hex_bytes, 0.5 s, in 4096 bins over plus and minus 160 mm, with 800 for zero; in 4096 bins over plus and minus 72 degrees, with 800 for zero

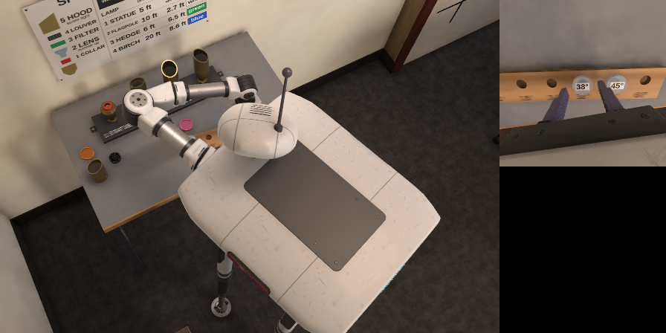R 54 1658 933, 0 100 0, 85 1 52, 55. Base. Camera 1719, 4 91 41, 100 -5 0

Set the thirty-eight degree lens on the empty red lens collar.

7F77FA8F0800800800B0C800800800
